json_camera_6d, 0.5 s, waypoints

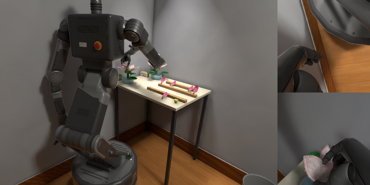R -119 -243 1481, -11 96 25, -87 -22 43, 22, tips 15 21 124, 16 72 125, 6 45 63, -10 43 56, -22 42 51. L -589 390 1263, -36 89 -28, -22 -38 -90, 96, tips 15 12 123, 21 -106 124, 4 -106 125, -13 -107 122, -28 -104 102. Base. Camera 1256, 3 -93 -36
{"right": {"position": [-0.119, -0.243, 1.481], "rotation": [-0.473, 0.171, -0.865, -0.874, -0.218, 0.435], "gripper": 0.022, "thumb": [0.015, 0.021, 0.124], "index": [0.016, 0.072, 0.125], "middle": [0.006, 0.045, 0.063], "ring": [-0.010, 0.043, 0.056], "little": [-0.022, 0.042, 0.051]}, "left": {"position": [-0.589, 0.390, 1.263], "rotation": [0.907, 0.258, -0.333, -0.223, -0.377, -0.899], "gripper": 0.096, "thumb": [0.015, 0.012, 0.123], "index": [0.021, -0.106, 0.124], "middle": [0.004, -0.106, 0.125], "ring": [-0.013, -0.107, 0.122], "little": [-0.028, -0.104, 0.102]}, "base": [0.000, 0.000, 0.000]}

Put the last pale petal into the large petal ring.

{"right": {"position": [-0.123, -0.227, 1.487], "rotation": [-0.474, 0.175, -0.863, -0.873, -0.221, 0.435], "gripper": 0.007, "thumb": [0.016, 0.035, 0.122], "index": [0.017, 0.058, 0.122], "middle": [0.006, 0.044, 0.063], "ring": [-0.010, 0.043, 0.056], "little": [-0.022, 0.042, 0.051]}, "left": {"position": [-0.589, 0.390, 1.263], "rotation": [0.907, 0.259, -0.332, -0.222, -0.376, -0.900], "gripper": 0.096, "thumb": [0.015, 0.012, 0.123], "index": [0.021, -0.106, 0.124], "middle": [0.004, -0.106, 0.125], "ring": [-0.013, -0.107, 0.122], "little": [-0.028, -0.104, 0.102]}, "base": [0.000, 0.000, 0.000]}
